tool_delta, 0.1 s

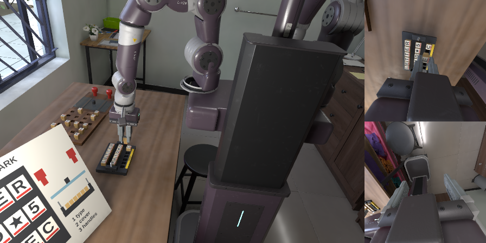R 468 382 1012, 0 100 0, 100 0 -8, 94. L -153 568 738, -1 100 3, 100 2 -7, 16. Base. Camera 661, 5 54 84, 100 -10 0

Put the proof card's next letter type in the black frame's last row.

R500500500 L495506511499499500497 B500500500
